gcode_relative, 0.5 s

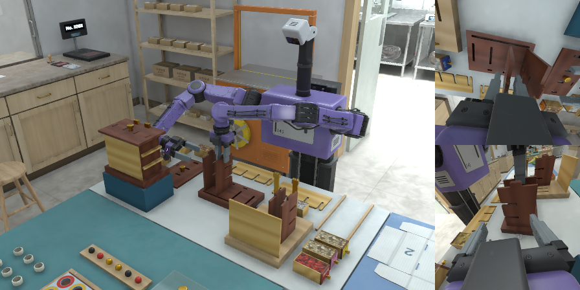R 387 -365 158, -26 93 -25, 96 27 0, 94. L 400 -186 195, -1 0 -100, -1 -100 0, 30. Base. Camera 1616 731 1009, -71 -55 -44, -60 80 -3

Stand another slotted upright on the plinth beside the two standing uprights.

T2 G91 G1 X1.9 Y4.4 Z35.1
